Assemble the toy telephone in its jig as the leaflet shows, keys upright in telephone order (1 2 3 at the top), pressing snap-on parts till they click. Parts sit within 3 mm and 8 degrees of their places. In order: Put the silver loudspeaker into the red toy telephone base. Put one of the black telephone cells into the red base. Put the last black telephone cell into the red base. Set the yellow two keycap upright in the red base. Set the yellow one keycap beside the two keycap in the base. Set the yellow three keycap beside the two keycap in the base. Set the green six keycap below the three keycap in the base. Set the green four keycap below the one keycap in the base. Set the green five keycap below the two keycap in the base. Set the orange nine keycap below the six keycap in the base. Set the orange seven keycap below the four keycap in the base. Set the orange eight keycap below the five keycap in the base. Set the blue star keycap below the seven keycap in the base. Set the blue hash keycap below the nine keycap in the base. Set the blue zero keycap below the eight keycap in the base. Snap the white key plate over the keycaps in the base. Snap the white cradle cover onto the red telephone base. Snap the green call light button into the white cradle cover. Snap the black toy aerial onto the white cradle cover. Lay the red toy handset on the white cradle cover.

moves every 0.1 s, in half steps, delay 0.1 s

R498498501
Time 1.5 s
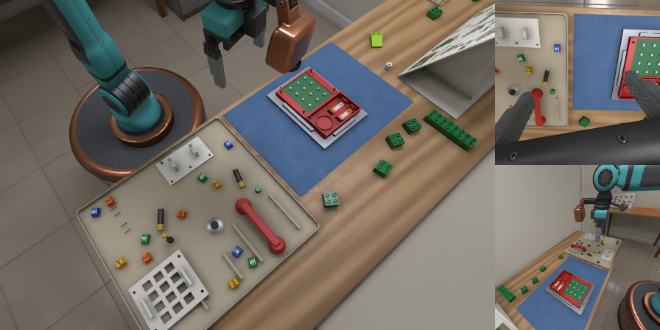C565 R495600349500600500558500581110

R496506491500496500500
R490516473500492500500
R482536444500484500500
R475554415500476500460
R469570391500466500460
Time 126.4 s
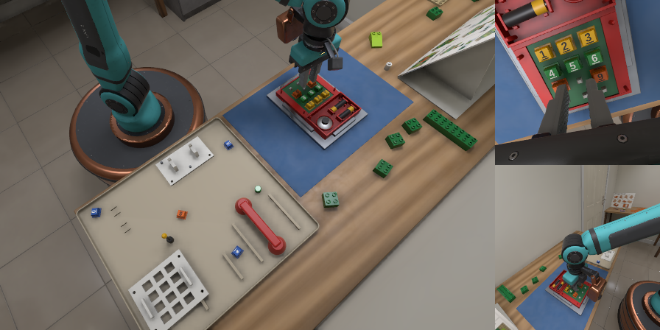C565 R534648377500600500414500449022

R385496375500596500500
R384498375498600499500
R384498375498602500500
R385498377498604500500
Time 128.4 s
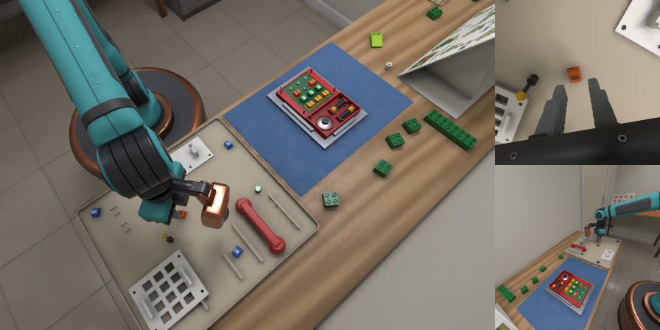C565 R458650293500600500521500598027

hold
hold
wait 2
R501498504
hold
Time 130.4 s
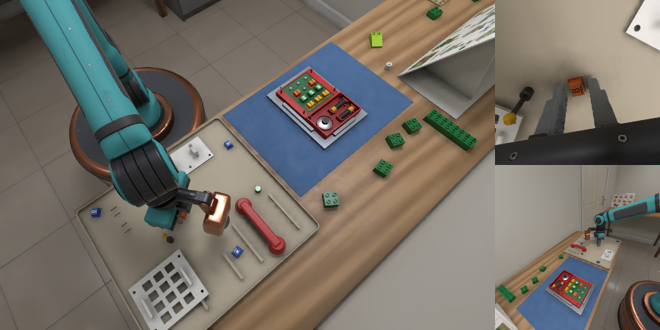C565 R458659293500600500522500597027

hold
hold
R500498502500500498473
hold
hold
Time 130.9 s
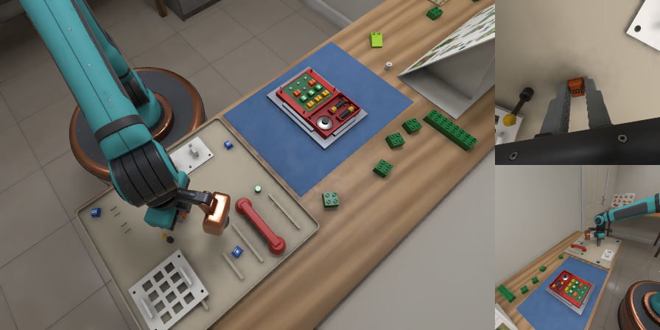C565 R458659293500600500522500597014

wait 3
R498496502
R498482502
R501464504
R512438518500494500500
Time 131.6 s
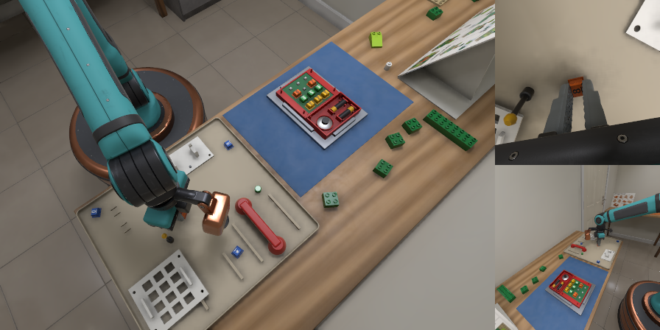C565 R458658293500600500522500597014

R531422536500488500500
R558424565500478500500
R580442592500472500500
R597466611500468500500
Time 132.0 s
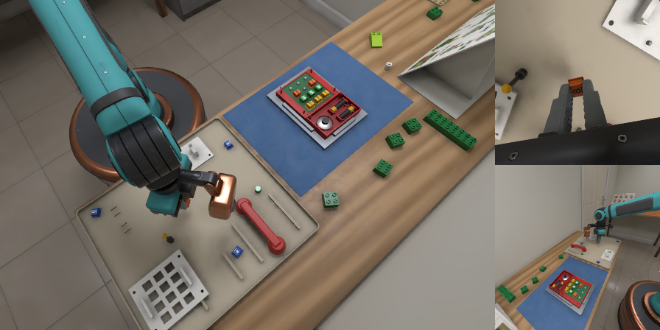C565 R463648299500600500516500599014

R605482621500466500500
R608492625500464500500
R610496627502462500500
R610498626502462498500
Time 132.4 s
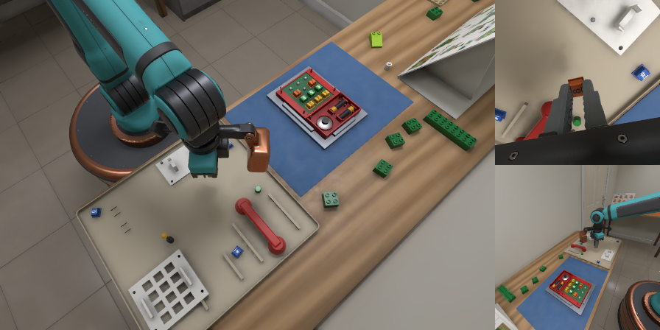C565 R479645317500600499497501600014

R609498626502460498500
R609500626502460498500
R609500627502460498500
R609500628502460498500
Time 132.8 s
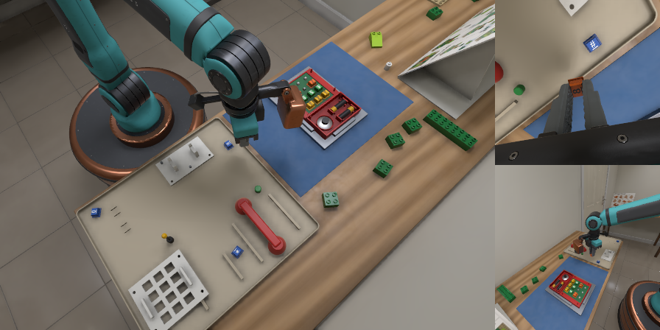C565 R496645336500600499476501597014

R610498628502460499500
R610498627501462498500
R610498625501464498500
R607500623501466498500
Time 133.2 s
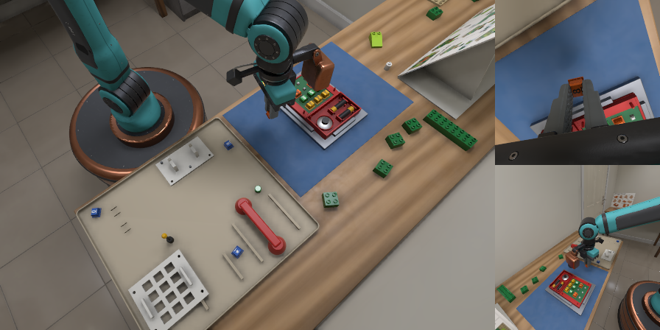C565 R513645355500600499457500590014

R602502617503468499500
R590508604502472501500
R577512589502476501500
R555516565501482498500
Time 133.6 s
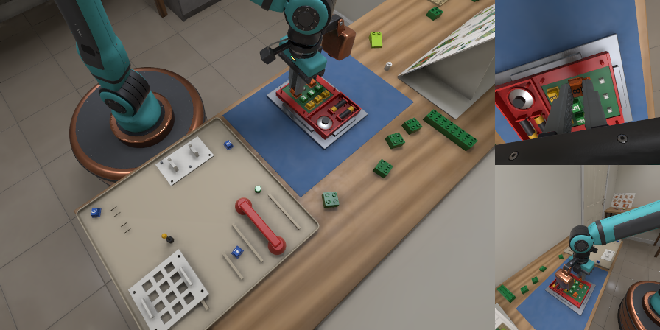C565 R529645372500600499442500582014

R537520544501488498500
R520514523
hold
R503502503
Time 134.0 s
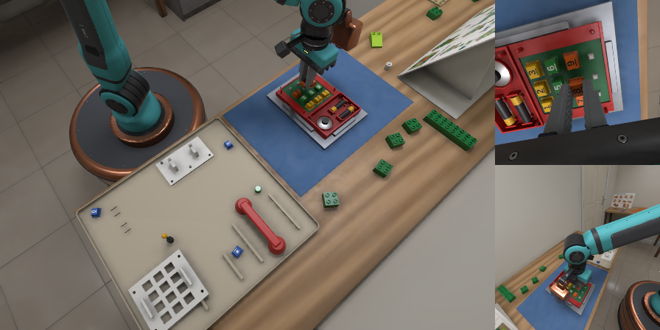C565 R535648379500600500437500578014

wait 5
R496498499
hold
hold
R497504497
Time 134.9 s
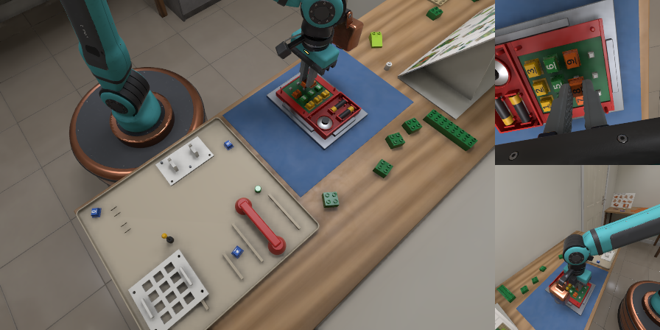C565 R535649380500600500437500577014

R497510497
R498516499
R497516500
R497514500
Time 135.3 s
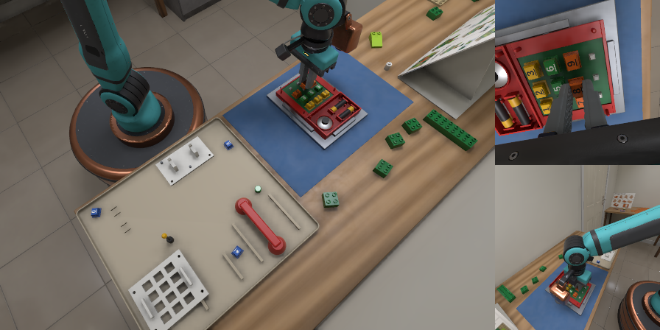C565 R535650379500600500437500577014

R497512500
R497508500
R498506499
hold
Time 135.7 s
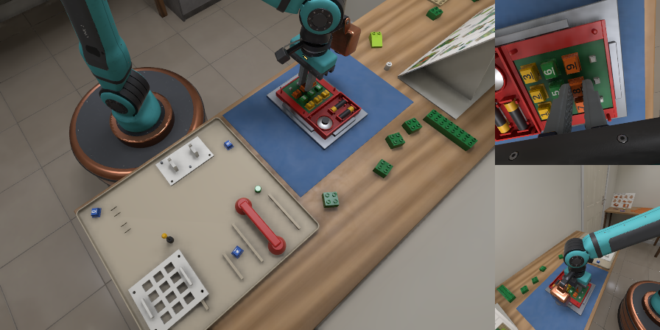C565 R535653379500600500437500577014

hold
hold
R497498500
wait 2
R497496500500500500510
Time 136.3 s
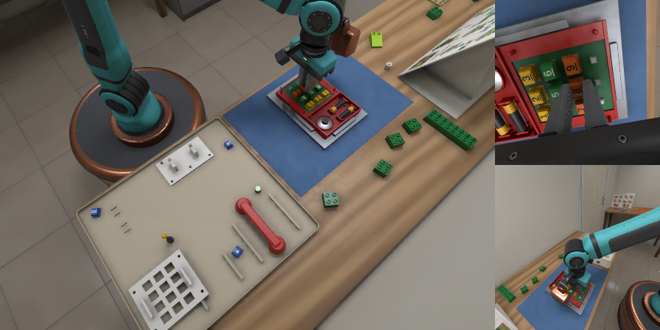C565 R535653379500600500437500577014

R497496500500500500503
R500498497
hold
hold
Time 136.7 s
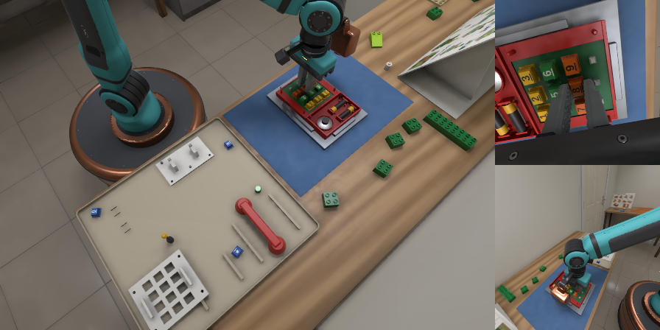C565 R535653379500600500437500577016

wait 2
R498484499
R495470493
R485458465500498500500
R467460429500496500500
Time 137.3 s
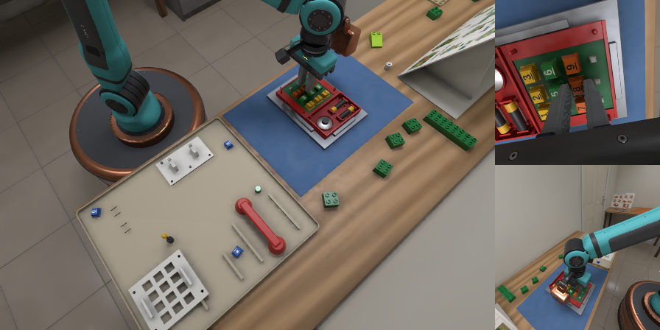C565 R535652379500600500437500577017

R452470388500494500500
R440480362500492500510
R435490345500492500500
R430494339500490500500
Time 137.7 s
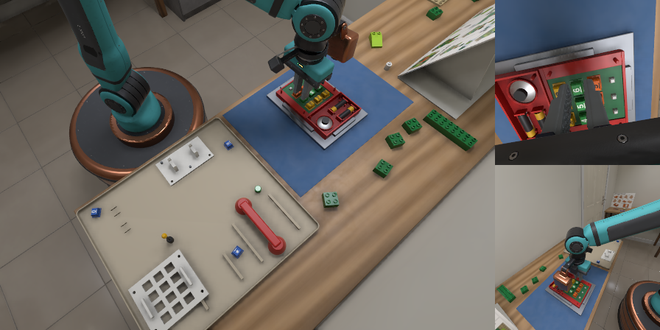C565 R530647366500600500435500576025

R429498336500490500500
R428498335499490501500
R428498334497490500500
R427498333497490500500
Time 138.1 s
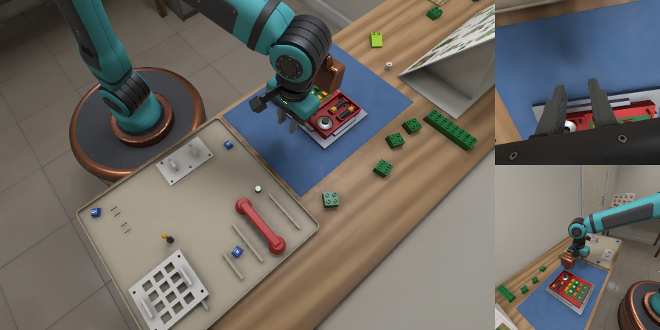C565 R519647341501600501431500572027

R428498334497490500500
R429498334499490501500
R430500335499490501500
R430500335499488501500
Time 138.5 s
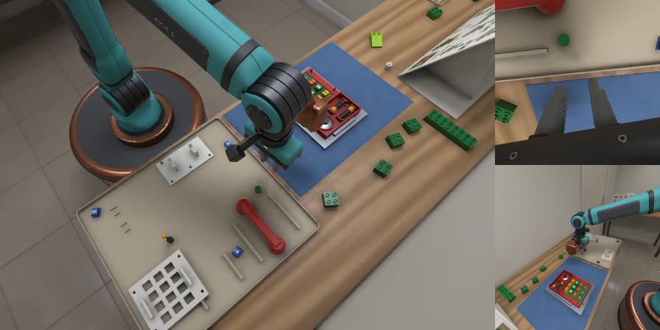C565 R509646315501600501427500568027

R431500338499490501500
R433502343499490501500
R439508358498492501500
R448514379
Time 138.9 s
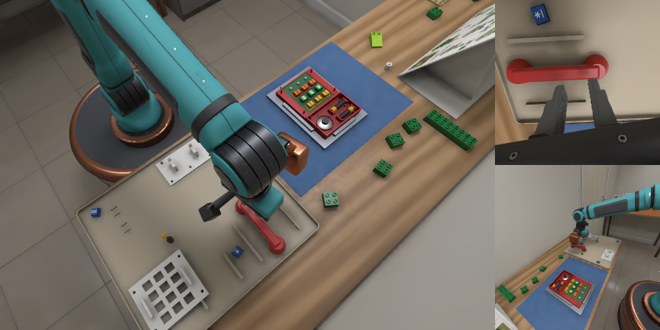C565 R498647290501600501423500564027

R461520411498496501500
R474524442498496501500
R488518469
R494510487
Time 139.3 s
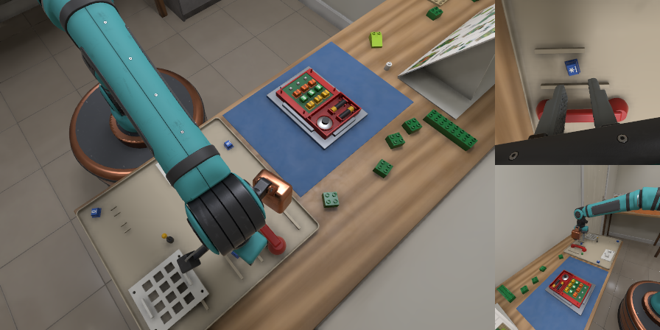C565 R491650274500600501421500562027

hold
hold
hold
hold
hold
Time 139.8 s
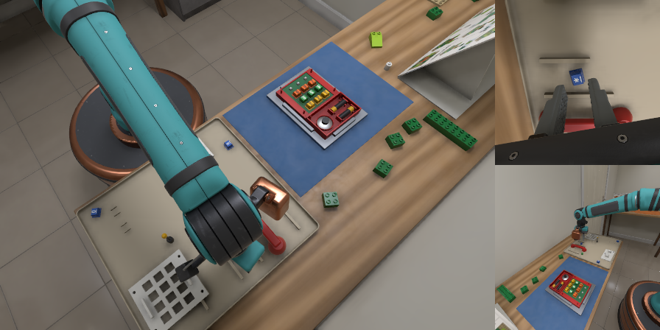C565 R491651272500600500421500561027

R501498504
hold
hold
R501496504
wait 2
R500512503
R500528500
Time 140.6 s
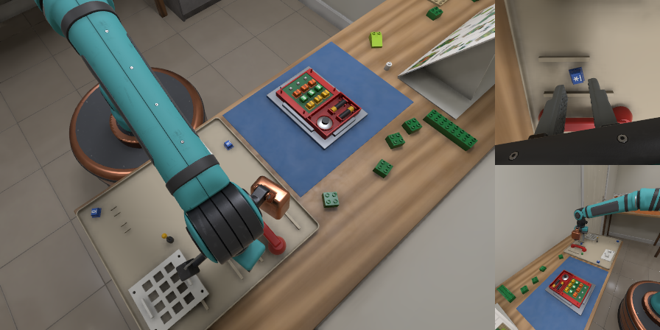C565 R491651272500600500421500561027

R500538500
R500538500
R500530503
R500522503
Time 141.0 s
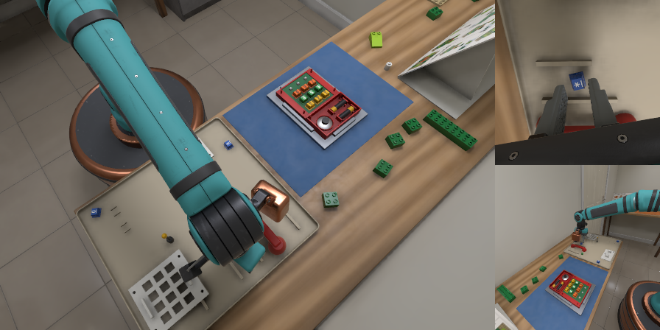C565 R491656272500600500421500561027

hold
hold
hold
hold
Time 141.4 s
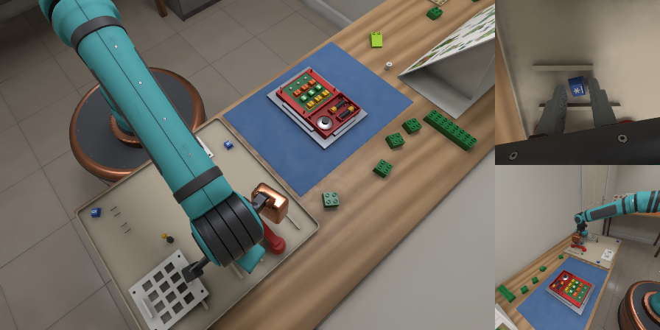C565 R491659272500600500421500561027

R500498503499500498473
hold
hold
hold
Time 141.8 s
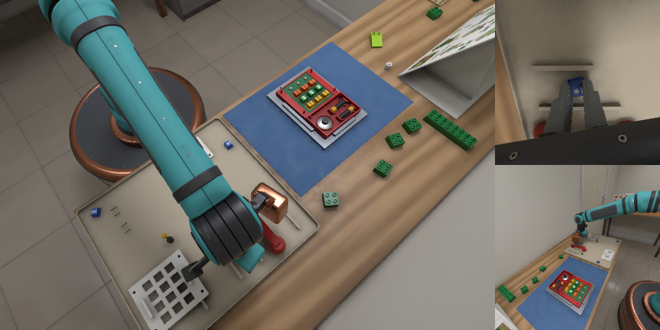C565 R491659272501600500421500561014

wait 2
R500492503
R500474503
R501452507
R510430530500502500500
R522418561500504500500
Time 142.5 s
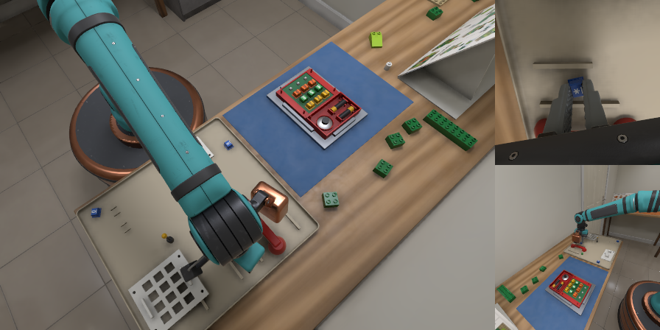C565 R491657272501600500421501561014

R537430600500506500500
R550450631500506500500
R557474651501508502500
R562488661501508502500
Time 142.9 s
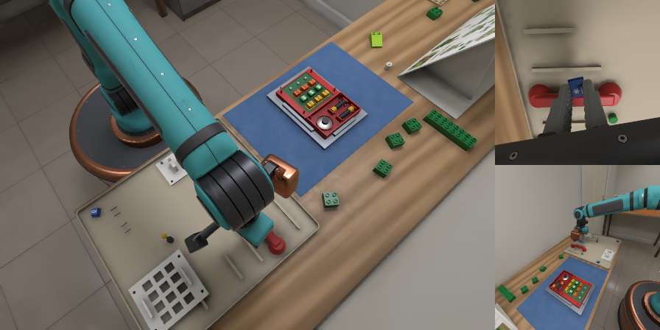C565 R496646284501600500423501563014

R561494665500508500500
R562496665502510499500
R561498664502510499500
R563498664501510499500
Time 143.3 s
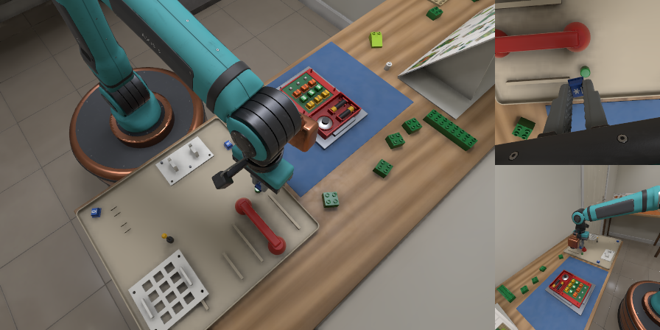C565 R505645309500600499425500567014

R564498664501510499500
R562498665501510499500
R562498665501510499500
R562498664501508499500
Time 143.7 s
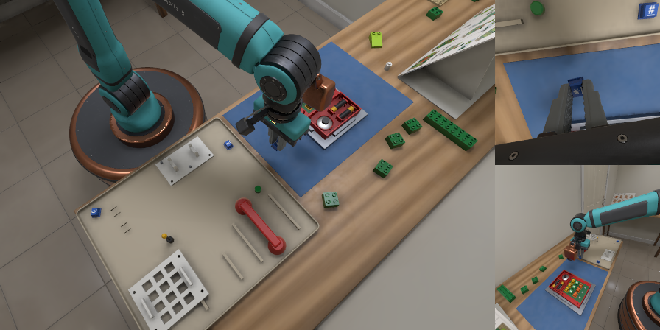C565 R515645334500600499429500571014

R563500665501508499500
R563498663501508499500
R560498661501510499500
R559500655501508499500
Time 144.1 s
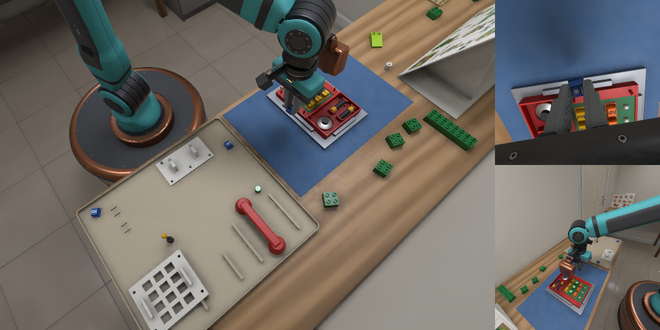C565 R525645359500600499433500574014

R553504639501508499500
R545510619
R534516590
R522520561503502500500
